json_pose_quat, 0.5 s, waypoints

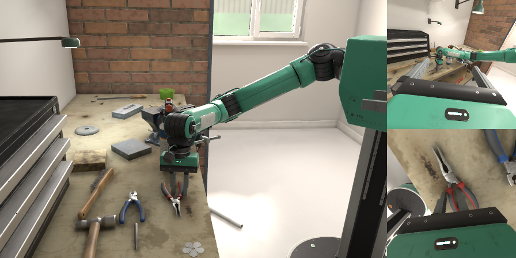R 694 -414 20, 6 6 -100, 56 -83 -1, 26. L 568 33 373, 4 -100 -7, -100 -3 -3, 110. Camera 1328 167 557, -72 -60 -36, -65 76 2
{"right": {"position": [0.694, -0.414, 0.020], "rotation": [0.019, -0.956, -0.290, -0.038], "gripper": 0.026}, "left": {"position": [0.568, 0.033, 0.373], "rotation": [0.464, 0.518, -0.517, 0.499], "gripper": 0.110}}

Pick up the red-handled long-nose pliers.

{"right": {"position": [0.694, -0.414, 0.008]}, "left": {"position": [0.568, 0.033, 0.374]}}
